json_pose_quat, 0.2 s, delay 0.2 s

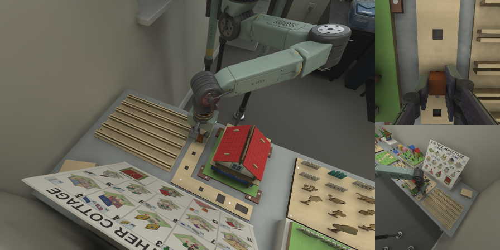R 677 47 29, 0 0 -100, 0 -100 0, 19. Base. Camera 1004 153 621, -50 -24 -83, -43 90 -1
{"arm": {"position": [0.677, 0.047, 0.029], "rotation": [0.001, -1.000, 0.000, -0.002], "gripper": 0.019}, "base": [0.000, 0.000, 0.000]}

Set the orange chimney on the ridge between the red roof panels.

{"arm": {"position": [0.678, 0.050, 0.046], "rotation": [0.000, -1.000, 0.000, -0.003], "gripper": 0.000}}
